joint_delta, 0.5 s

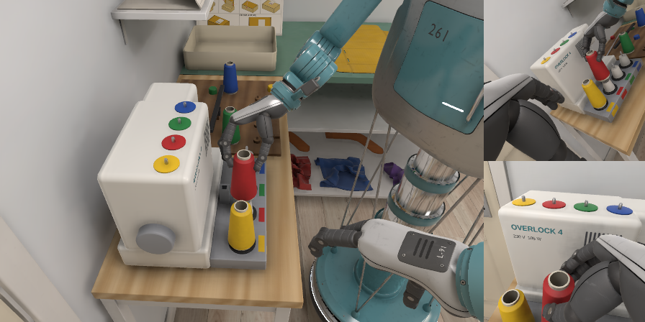R joints 28 18 -45 110 -6 -79 101, 517 -67 193, 38 49 -78, 79 -62 0, 36, tips 15 21 124, 21 71 125, 4 72 125. L joints 46 50 -36 89 98 -67 -37, 497 237 254, -4 -27 -96, -52 83 -21, 96, tips 15 12 123, 21 -106 124, 4 -106 125. Torso joints 408. Base. Camera 722 368 624, -31 -68 -66, -91 42 0

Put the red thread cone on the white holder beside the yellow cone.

R467503483436463584533485t502520495i499487497m500494499 L501500500500500500501500
